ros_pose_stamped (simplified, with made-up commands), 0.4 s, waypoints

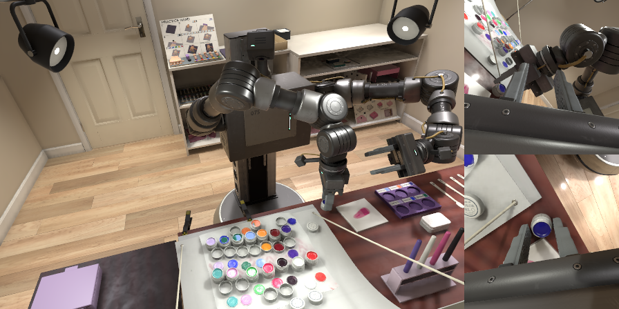R 511 24 22, 0 0 -100, -93 37 0, 34. L 542 125 156, -3 -100 0, -71 2 71, 38. Base. Camera 1029 -355 623, -81 17 -57, 26 96 -8
right_pose: {position: {x: 0.5106, y: 0.0237, z: 0.0224}, orientation: {x: 0.560, y: -0.828, z: 0.001, w: 0.000}}
right_gripper: {position: 0.0340}
left_pose: {position: {x: 0.5418, y: 0.1251, z: 0.1564}, orientation: {x: 0.650, y: -0.281, z: 0.261, w: 0.657}}
left_gripper: {position: 0.0383}
base: {forward: 0.0000, left: 0.0000, turn_left: 0.000}

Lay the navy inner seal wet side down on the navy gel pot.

right_pose: {position: {x: 0.5107, y: 0.0240, z: 0.0444}, orientation: {x: 0.560, y: -0.828, z: 0.001, w: -0.001}}
left_pose: {position: {x: 0.5417, y: 0.1250, z: 0.1564}, orientation: {x: 0.650, y: -0.281, z: 0.261, w: 0.656}}
